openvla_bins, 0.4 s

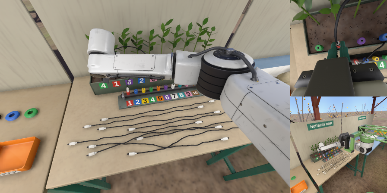R -159 -140 601, -11 9 99, 98 -15 12, 11. Base. Head -12 50. Camera 536, 0 -64 -77

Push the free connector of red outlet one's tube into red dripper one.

128 132 131 132 127 129 0 128 128 128 128 128
